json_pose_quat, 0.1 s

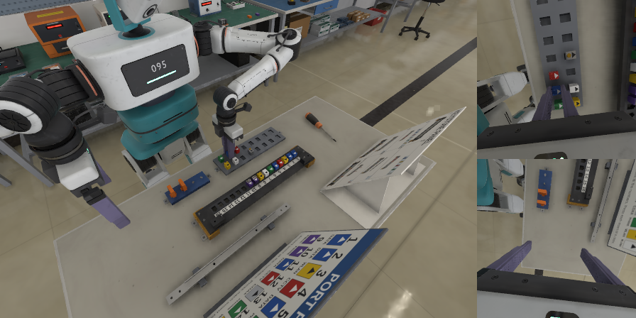R 365 -298 248, 0 0 -100, 99 -12 0, 128. L 301 116 31, 0 0 -100, 99 -12 0, 21. Base. Camera 750 -260 679, -47 45 -76, 70 71 -1
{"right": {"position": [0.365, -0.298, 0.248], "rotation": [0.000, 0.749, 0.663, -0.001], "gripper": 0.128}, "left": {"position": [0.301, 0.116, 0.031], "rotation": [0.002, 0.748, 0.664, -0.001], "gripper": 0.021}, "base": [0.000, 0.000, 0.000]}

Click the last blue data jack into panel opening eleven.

{"left": {"position": [0.301, 0.116, 0.049], "rotation": [0.003, 0.747, 0.664, -0.001], "gripper": 0.000}}
